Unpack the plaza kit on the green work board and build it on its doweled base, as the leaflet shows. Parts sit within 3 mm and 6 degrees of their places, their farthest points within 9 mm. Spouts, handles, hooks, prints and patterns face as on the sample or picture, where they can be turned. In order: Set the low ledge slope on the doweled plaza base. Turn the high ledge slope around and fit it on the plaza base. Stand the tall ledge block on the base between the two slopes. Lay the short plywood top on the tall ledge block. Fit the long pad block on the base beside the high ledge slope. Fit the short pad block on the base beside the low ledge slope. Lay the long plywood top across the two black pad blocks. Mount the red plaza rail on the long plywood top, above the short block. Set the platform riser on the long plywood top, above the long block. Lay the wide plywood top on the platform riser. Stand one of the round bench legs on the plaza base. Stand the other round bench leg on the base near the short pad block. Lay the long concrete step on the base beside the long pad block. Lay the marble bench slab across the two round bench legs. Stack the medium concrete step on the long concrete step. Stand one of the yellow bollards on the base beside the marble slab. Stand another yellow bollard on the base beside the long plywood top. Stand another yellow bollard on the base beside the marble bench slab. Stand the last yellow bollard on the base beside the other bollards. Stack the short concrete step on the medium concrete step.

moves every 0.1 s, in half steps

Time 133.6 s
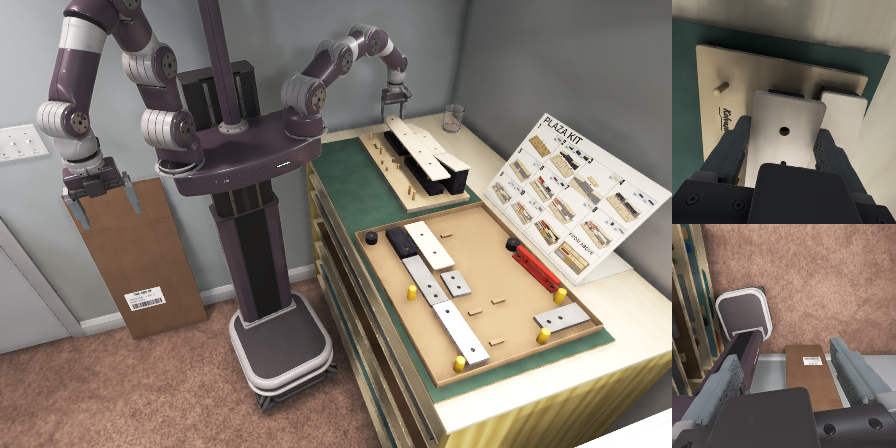C542 R374646423500600501412501452094e388546474 L555702639500600499596500527068e519608592

hold
L499496496
hold
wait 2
L499496494
L499496492
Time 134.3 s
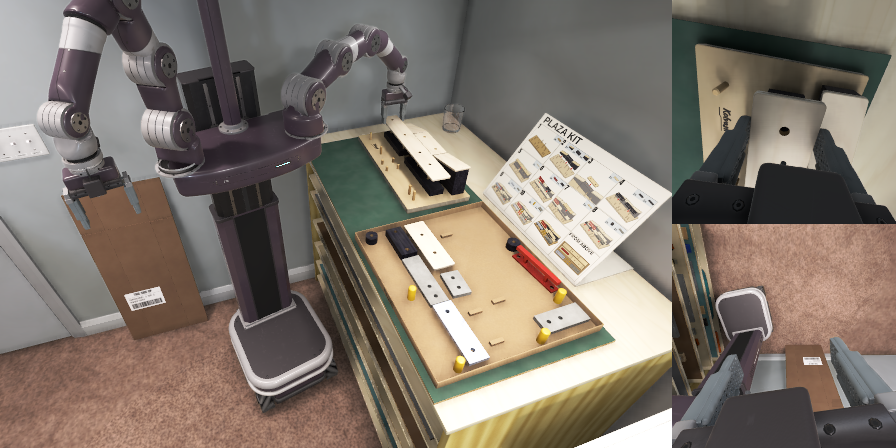C542 R374646423500600501412500452094e388546474 L555702639500600500596500527068e520608592

hold
hold
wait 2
L498502498
L499506496
L501506496500498500500
